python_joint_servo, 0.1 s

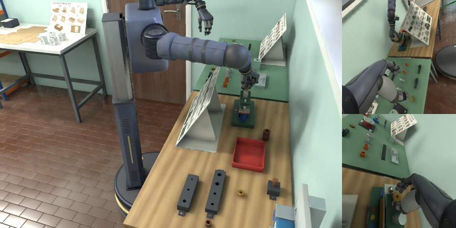R joints 92 39 -117 106 54 -35 49, 538 -90 939, 1 0 -100, 78 63 1, 30, tips 15 24 125, 23 69 126, 6 69 126, -10 40 65, -22 39 59. L joints 102 90 -98 103 123 -74 -61, 418 399 1094, 0 0 -100, -33 94 0, 57, tips 15 -11 124, 24 -82 125, 6 -83 126, -10 -40 66, -21 -40 59. Torso joints 765. Base. Camera -6 -1329 1672, 9 82 -56, 99 -13 -4
right.servo_j([1.612, 0.679, -2.044, 1.842, 0.938, -0.612, 0.862])
right.gripper.move(0.030)
right.move_thumb(0.015, 0.024, 0.125)
right.move_index(0.023, 0.069, 0.126)
right.move_middle(0.006, 0.069, 0.126)
right.move_ring(-0.010, 0.040, 0.065)
right.move_little(-0.022, 0.039, 0.059)
left.servo_j([1.784, 1.566, -1.711, 1.800, 2.143, -1.299, -1.058])
left.gripper.move(0.057)
left.move_thumb(0.015, -0.011, 0.124)
left.move_index(0.024, -0.082, 0.125)
left.move_middle(0.006, -0.083, 0.126)
left.move_ring(-0.010, -0.040, 0.066)
left.move_little(-0.021, -0.040, 0.059)
torso.move(0.765)
base.move(0.000, 0.000, 0.000)

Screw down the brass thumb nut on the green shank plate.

right.servo_j([1.620, 0.681, -2.044, 1.847, 0.950, -0.616, 0.856])
right.gripper.move(0.029)
right.move_thumb(0.015, 0.025, 0.125)
right.move_ring(-0.010, 0.040, 0.066)
left.servo_j([1.790, 1.565, -1.705, 1.799, 2.144, -1.308, -1.053])
left.gripper.move(0.056)
left.move_ring(-0.010, -0.040, 0.065)
torso.move(0.760)
